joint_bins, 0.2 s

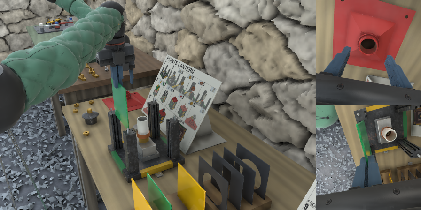R joints 23 67 -36 132 67 -95 -37, 532 -363 312, 0 1 -100, 100 -2 0, 3. L joints 73 35 -107 96 -109 65 -23, 726 122 113, 0 0 -100, 100 -1 0, 68. Torso joints 887. Camera 250 -1220 660, 40 81 -43, 89 -46 -4

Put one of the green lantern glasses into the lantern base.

127 128 127 127 126 129 128 1 128 128 128 128 128 128 128 157 128
